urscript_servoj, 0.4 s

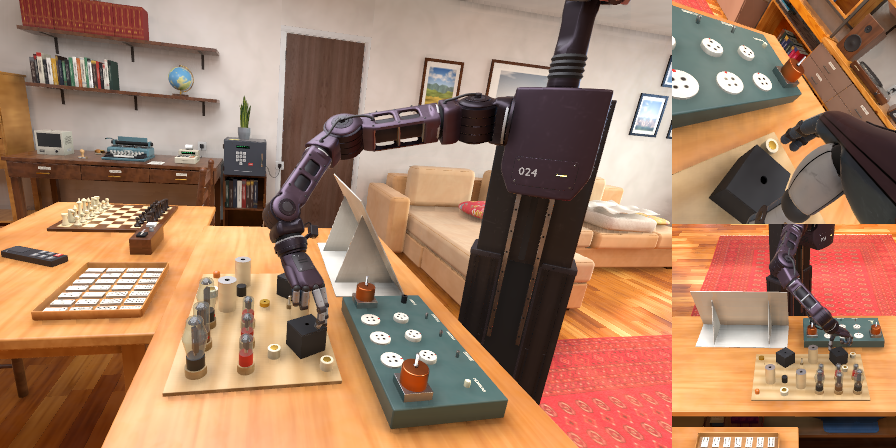R joints 70 65 -106 68 142 -47 -95, 467 -366 890, 0 0 -100, 40 92 0, 75, tips 13 -4 104, 20 83 106, 5 84 105, -8 34 55, -17 33 50. Torso joints 771. Base. Camera 1018 -43 1259, -86 -43 -28, -47 88 8
servoj([1.2235, 1.1352, -1.8586, 1.1905, 2.4859, -0.8120, -1.6564])
rq_move(17)
set_thumb([0.013, -0.004, 0.104])
set_index([0.020, 0.083, 0.106])
set_middle([0.005, 0.084, 0.105])
set_ring([-0.008, 0.034, 0.055])
set_little([-0.017, 0.033, 0.050])
set_torso([0.771])
set_base([0.000, 0.000, 0.0000])

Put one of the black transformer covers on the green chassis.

servoj([1.1157, 1.1066, -1.7551, 1.1381, 2.4549, -0.8073, -1.6470])
set_thumb([0.013, -0.005, 0.104])
set_index([0.020, 0.084, 0.105])
set_middle([0.005, 0.083, 0.105])
set_torso([0.772])
set_base([0.000, 0.000, 0.0002])
